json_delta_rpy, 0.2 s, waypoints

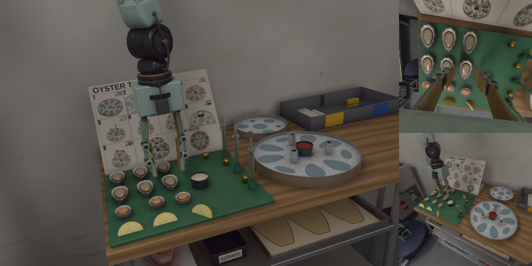R 528 351 80, 0 0 -100, 100 0 0, 66. Base. Camera 399 -472 505, 25 89 -38, 95 -31 -9

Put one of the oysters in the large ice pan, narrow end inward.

{"arm": {"position": {"x": 0.1, "y": 0.1, "z": -35.5}, "grip": 0.34}}
